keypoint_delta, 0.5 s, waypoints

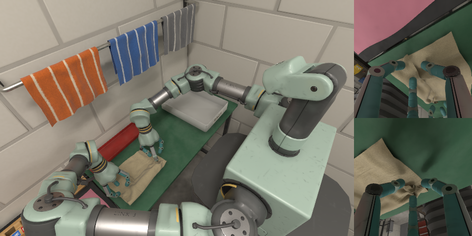R -127 769 506, 18 96 -21, 96 -22 -19, 39, tips 0 -27 147, 24 14 147, -24 14 147. L -262 771 350, 28 96 -9, -73 27 63, 37, tips 0 27 147, 23 -14 147, -23 -13 147. Base. Camera 1625, -2 72 70, 100 3 0

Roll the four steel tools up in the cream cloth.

R500485503479502520487509505t500498500i502501500m498501500 L497485498475503513487510505t500503500i503499500m498498500 B500500500
